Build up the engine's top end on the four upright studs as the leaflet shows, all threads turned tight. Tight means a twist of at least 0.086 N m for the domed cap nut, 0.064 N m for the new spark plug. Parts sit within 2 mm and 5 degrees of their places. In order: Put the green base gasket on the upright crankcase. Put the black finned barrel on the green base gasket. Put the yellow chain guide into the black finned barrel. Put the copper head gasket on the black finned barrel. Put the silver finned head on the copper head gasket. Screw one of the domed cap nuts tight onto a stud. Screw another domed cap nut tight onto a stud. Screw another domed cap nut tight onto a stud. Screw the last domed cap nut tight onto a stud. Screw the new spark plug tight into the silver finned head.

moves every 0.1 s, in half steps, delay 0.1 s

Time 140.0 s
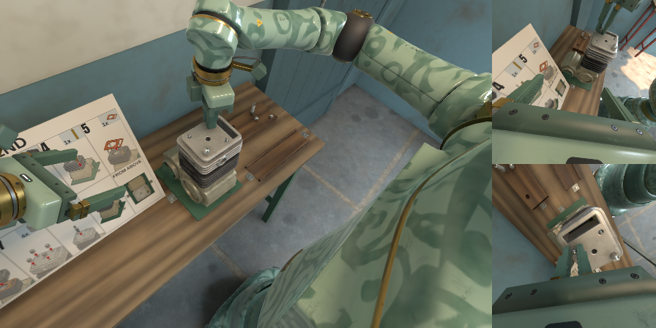C556 R499615351499600500535500406012e566572378 L452612313546559566583499444110e448596209

R502492499
hold
hold
R502494499500452500511
R502496499500404500500
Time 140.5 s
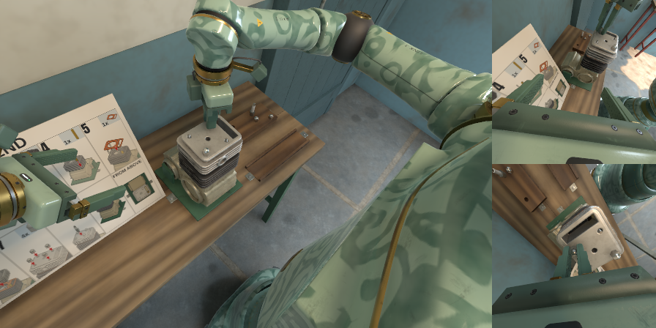C556 R499615351499600500533500406012e566572378 L452612313546559566583499444110e448596209

R502496499500382500500
R502496499502382499500
R502496499502380499500
R502496499500378500500
R500500500500380500500
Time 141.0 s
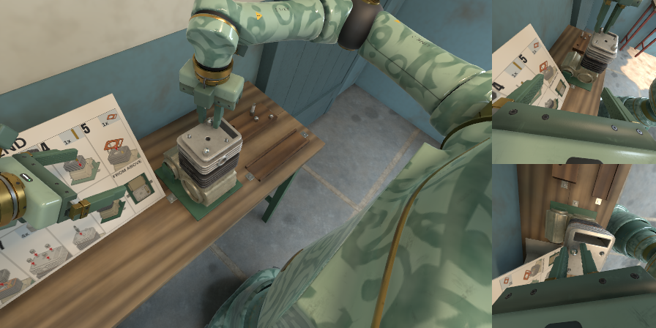C556 R499615351500600500597500476023e566564379 L452612313546559566583499444110e448596209

R500500500501380502500
R502500499500380500500
R502498499500382500500
R500498500500382500500
R500498500500380500500
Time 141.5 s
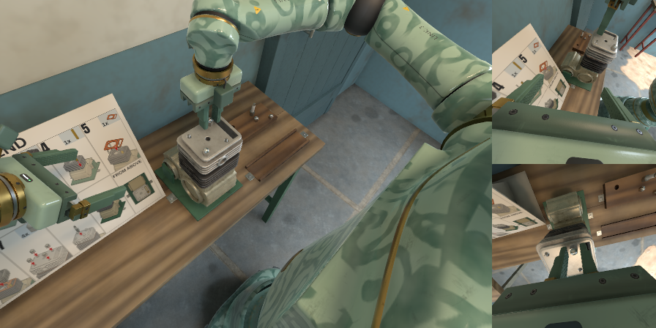C556 R499615351500600500566500575023e566557379 L452612313546559566583499444110e448596209

R502498499500380500500
R502498499500380500500e499488498
R502500499500380500500
R500500500498382501500
R500498500498380501500
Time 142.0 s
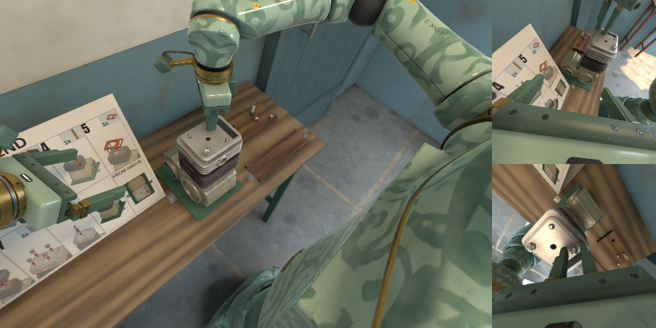C556 R499615351500600500464500593023e566552378 L452612313546559566583499444110e448596209

R502498499500380500500
R502498499501380502500
R500500500501380502500
R500498500500380500500
R502498499500380500500
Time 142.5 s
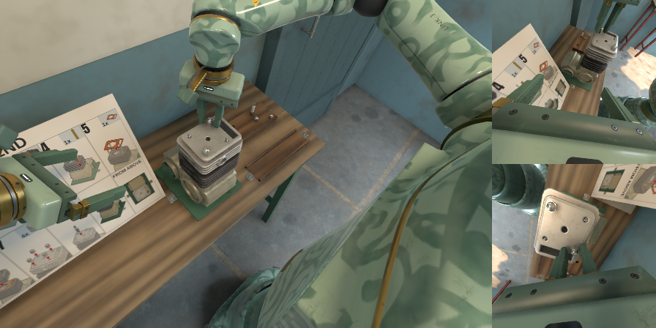C556 R498615351499600500401499511023e566547378 L452612313546559566583499444110e448596209

R500498500500382500500
R503500501500388500500
R502500499500428500500
hold
R500498500
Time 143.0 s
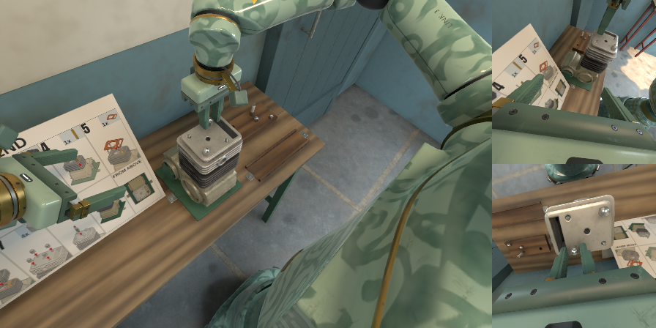C556 R499615351500600499433499425023e565544377 L452612313546559566583499444110e448596209

hold
R500498500500508500484
R502500499500548500500
R502500499500592500500
R502500499500614500500
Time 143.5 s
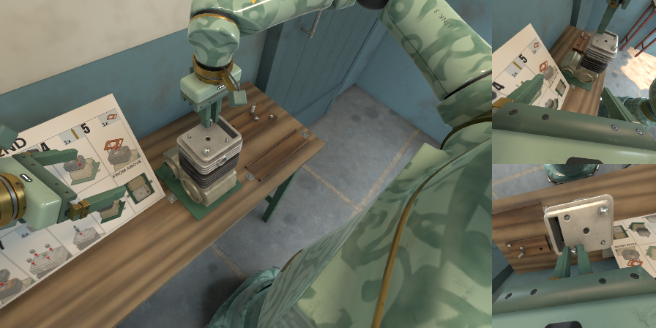C556 R498614351500600499425499434014e565544377 L452612312546559566583499444110e448596209

R502500499500620500500
R502500499500622500500
R503500501500620500500e504524507
R503500501500620500500
R503500501499618498500
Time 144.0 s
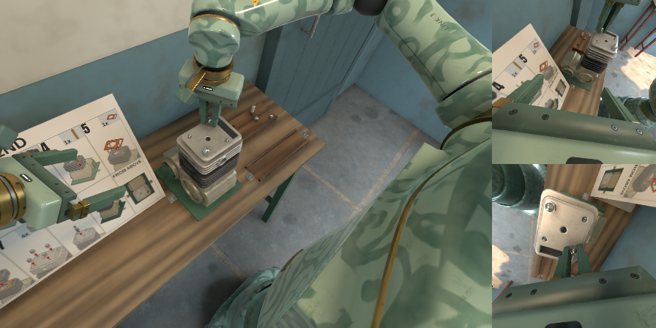C556 R498614351499600500406499535012e566548378 L452612312546559566583499444110e448596209

R502500499500618500500
R502500499500622500500
R502500499500620500500
R502500499500618500500
R502500499498620501500
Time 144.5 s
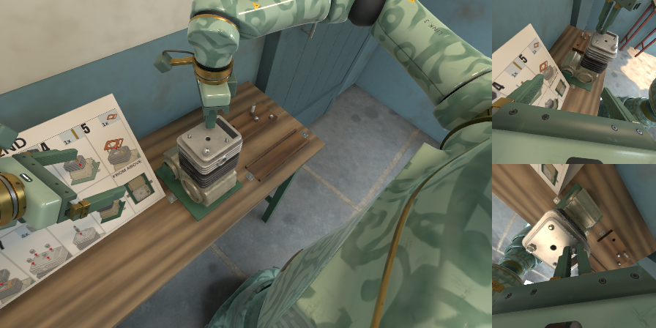C556 R498615351500600500487500599012e566553378 L452612313546559566583499444110e448596209

R502500499498620501500
R502500499500620500500
R502500499499620498500
R502500499499620498500
R502500499500620500500
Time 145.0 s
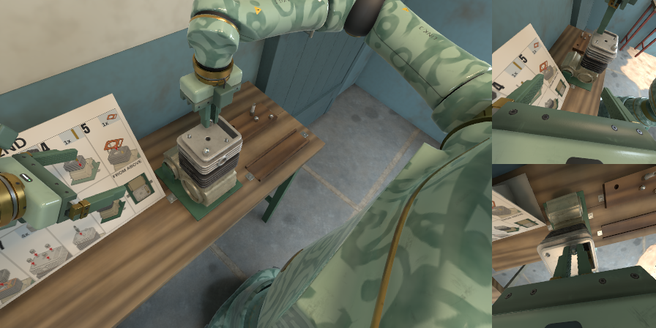C556 R498615351499600500582501557012e566558379 L452612313546559566583499444110e448596209

R502500499500620500500
R502500499498620501500
R502500499498618501500
R502500499500620500500
R502500499499620498500e497536495
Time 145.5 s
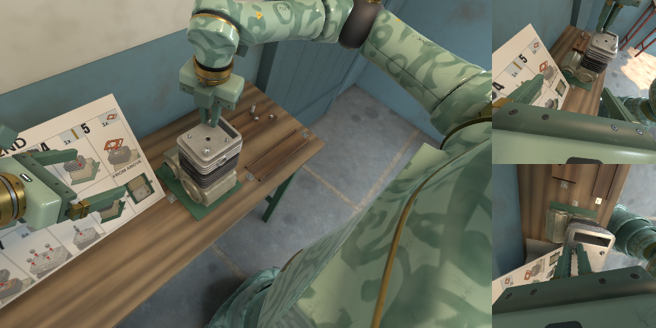C556 R498615351499600500589501454012e566565379 L452612313546559566583499444110e448596209

R502500499498612501500
R502500499498572501500
R502500499500526500500
hold
R502500499500500500500
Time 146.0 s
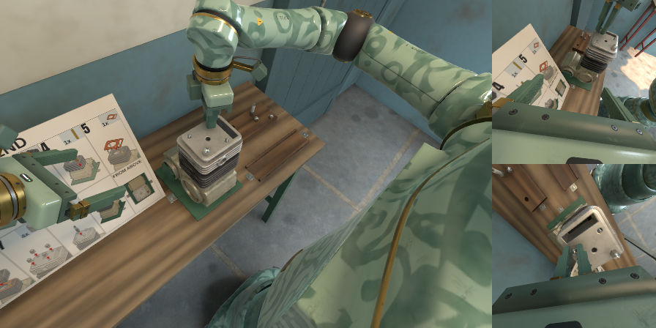C556 R499615351499600500533500406012e566571378 L452612313546559566583499444110e448596209

hold
R502500499500492500511
R502500499500452500500
R500500500500408500500
R500500500500384500500
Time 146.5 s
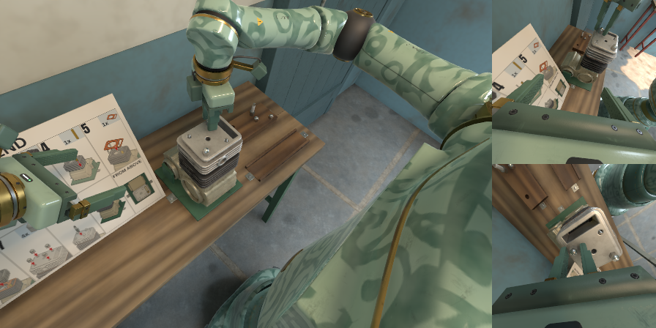C556 R499615351499600500545500411023e566570378 L452612313546559566583499444110e448596209

R500500500500380500500
R502498499500380500500
R502498499500380500500
R502498499501380502500
R500498500501380502500
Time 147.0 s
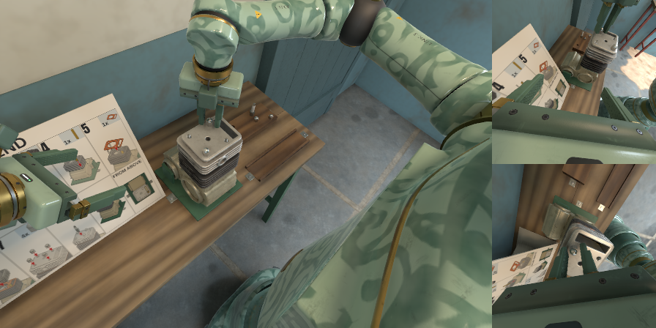C556 R499615351500600499600500497023e566562379 L452612313546559566583499444110e448596209

R500498500500382500500
R500498500500380500500
R502498499500380500500
R502498499500382500500
R502500499500380500500
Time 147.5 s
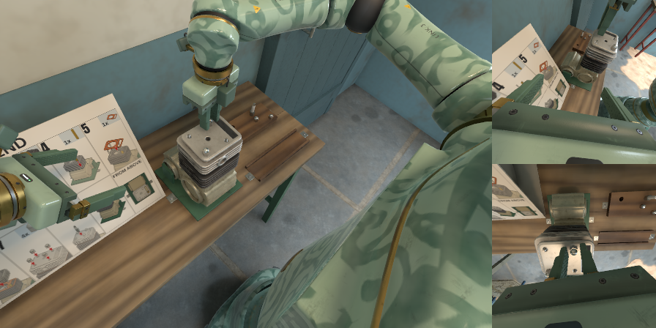C556 R499615351500600500548500587023e566555379 L452612313546559566583499444110e448596209

R500500500501380502500
R502498499500380500500
R502498499500382500500e502488499
R500498500500380500500
R500498500500382500500
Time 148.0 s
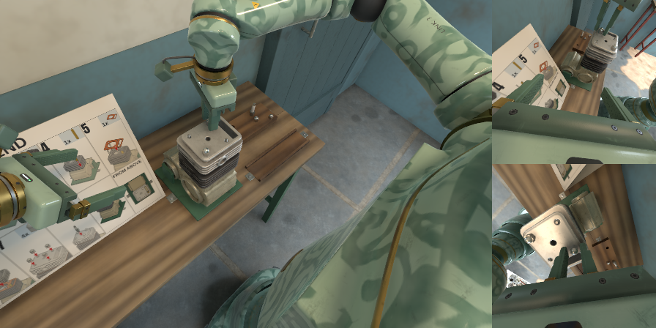C556 R499615351500600500444500583023e566550378 L452612313546559566583499444110e448596209

R500498500500380500500
R502500499500380500500
R500498500500380500500
R502498499500382500500
R502498499500380500500
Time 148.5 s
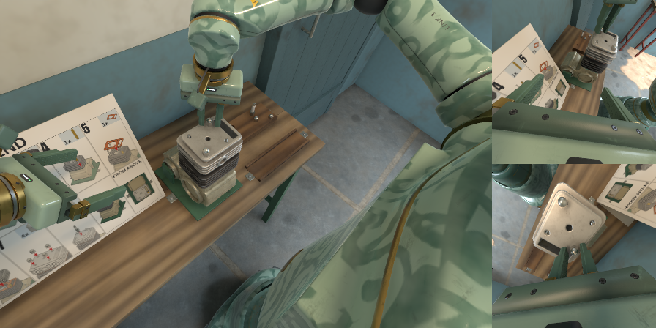C556 R499615351500600500401500489023e565546377 L452612313546559566583499444110e448596209

R502500499500388500500
R500500500500428500500
R500498500500474500500
hold
hold
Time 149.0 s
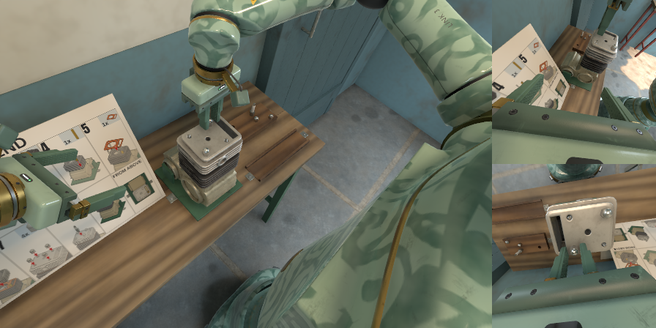C556 R499615351500600500435500424023e565544376 L452612313546559566583499444110e448596209

R502500499500548500484
R502500499500598500500
R503500501500620500500
R503500501500620500500
R502500499500620500500
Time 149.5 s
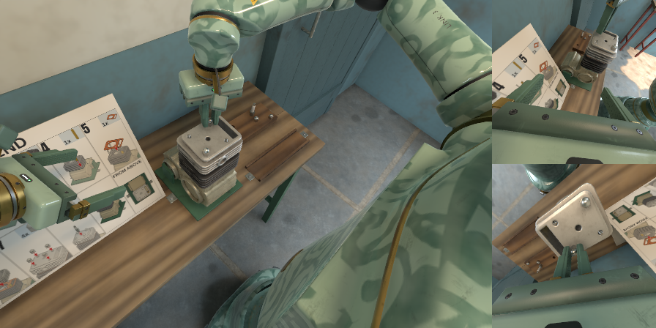C556 R498615351500600500405500470012e565545377 L452612312546559566583499444110e448596209

R502500499500620500500e504524507
R502500499498618501500
R503500501498620501500
R503500501500620500500
R503500501499622498500
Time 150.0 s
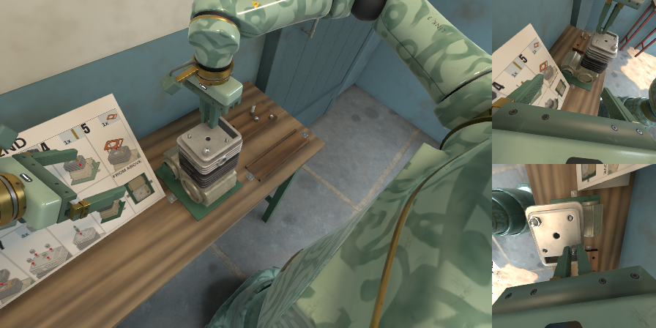C556 R498615351499600500429500570012e566550378 L452612313546559566583499444110e448596209

R502500499499620498500
R502500499500620500500
R502500499500618500500
R502500499500620500500
R502500499500620500500
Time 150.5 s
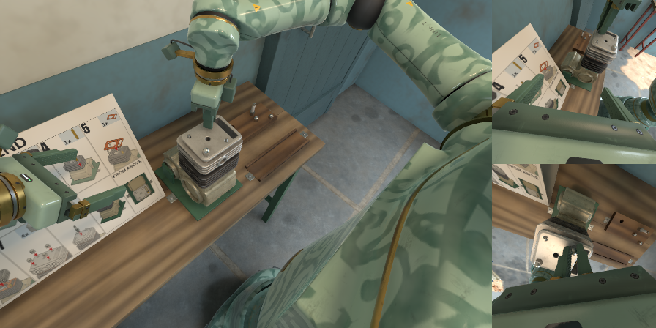C556 R498615351499600500530500595012e566555379 L452612313546559566583499444110e448596209

R502500499500620500500
R502500499498620501500
R502502499498618501500
R502502499499620498500
R502502499499620498500
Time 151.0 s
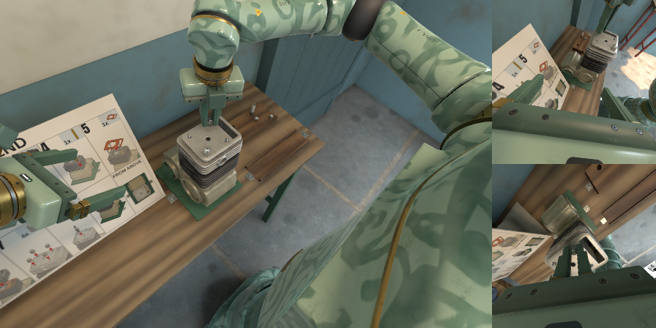C556 R498615351499600500598501517012e566561379 L452612313546559566583499444110e448596209

R502502499500620500500
R502502499500620500500
R502502499498620501500e500538496
R502502499498612501500
R502502499498572501500
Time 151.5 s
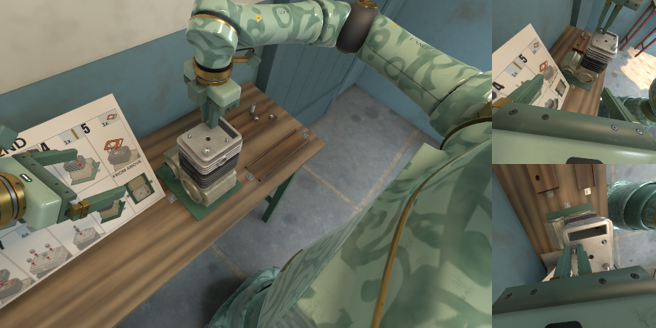C556 R499615351500600500561500421012e566568378 L452612312546559566583499444110e448596209

hold
hold
hold
R502500499500500500500
hold
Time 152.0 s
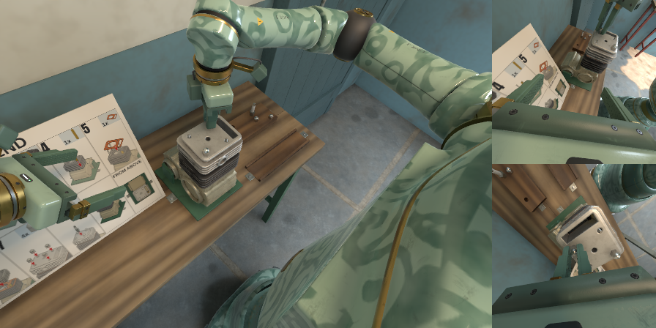C556 R499615351499600500533500405012e566571378 L452612312546559566583499444110e448596209

hold
hold
R502498499500500500500
hold
hold
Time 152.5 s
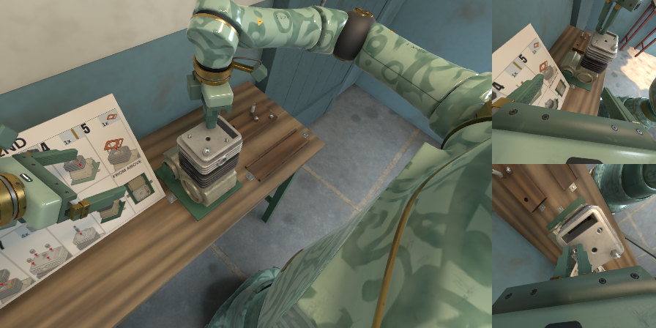C556 R499615351499600500532500405012e566571378 L452612313546559566583499444110e448596209

hold
R502500499500450500511
R502500499502400499500
R502502499502382499500
R502502499500382500500
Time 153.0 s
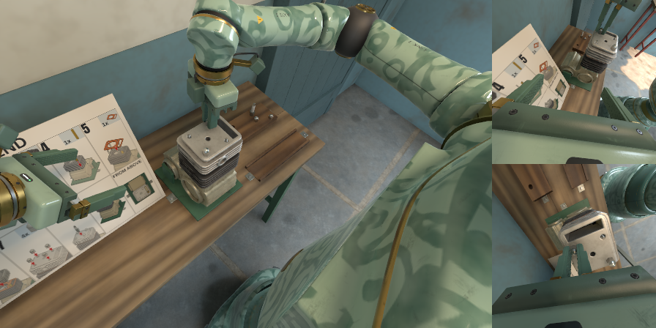C556 R499615351499600500563500422012e566568378 L452612313546559566583499444110e448596209

R502502499500380500500
R500500500500378500500
R500498500502380499500
R500498500501382502500
R502498499501380502500
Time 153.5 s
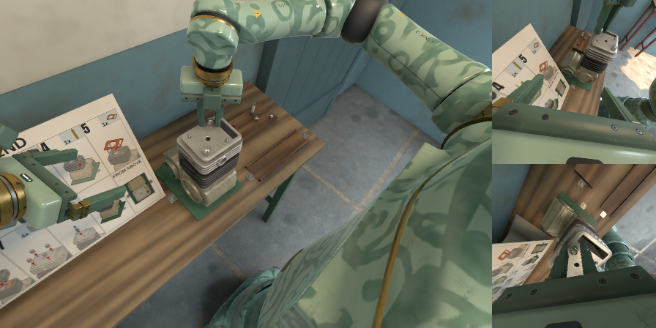C556 R499615351500600499598500519023e566560379 L452612313546559566583499444110e448596209

R503498501500380500500
R500498500500380500500
R500498500500380500500
R502498499500380500500
R502498499501380502500
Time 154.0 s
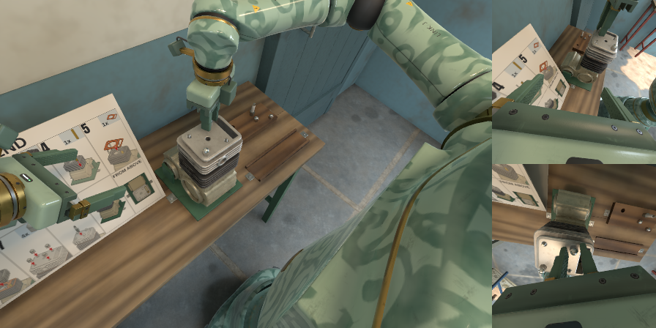C556 R499615351500600500528500596023e566554378 L452612313546559566583499444110e448596209

R500500500501380502500e502486499
R500498500500382500500
R502500499500380500500
R500498500500380500500
R502498499500380500500
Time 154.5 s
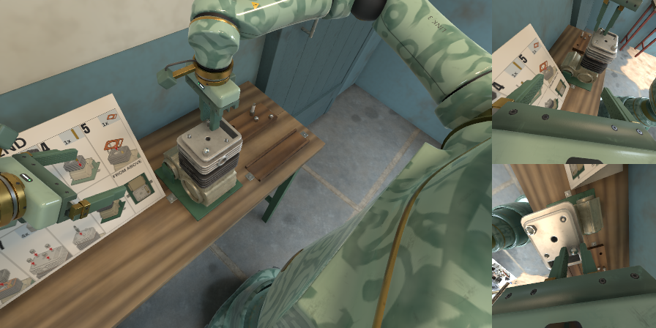C556 R498615351499600500428500569023e566549378 L452612313546559566583499444110e448596209

R500498500500382500500
R502500499500382500500
R500500500500380500500
R502498499500380500500
R500498500500388500500
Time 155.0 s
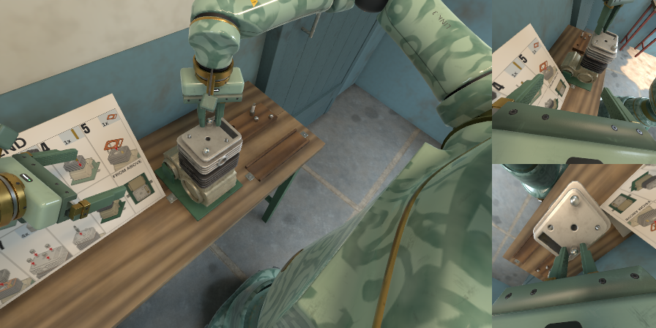C556 R499615351500600500405499469023e565545377 L452612313546559566583499444110e448596209

R502498499500428500500
hold
hold
hold
R500500500500548500484
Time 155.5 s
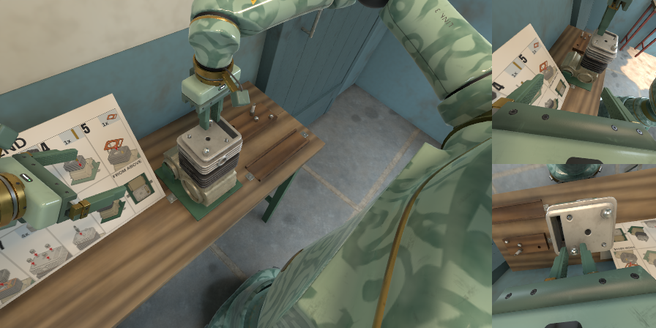C556 R499615351500600500435499424023e565543376 L452612313546559566583499444110e448596209

R500500500500596500500
R500500500500618500500e504520507
R502500499500620500500
R502500499500620500500
R502500499500620500500
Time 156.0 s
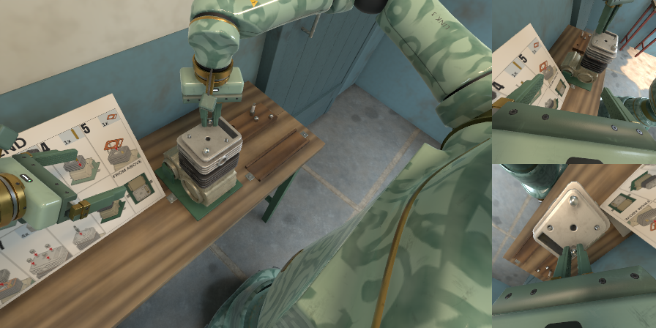C556 R498615351500600500400500491012e565546377 L452612312546559566583499444110e448596209

R502500499500622500500
R503500501500620500500
R502500499500620500500
R502500499500620500500
R502500499498620501500
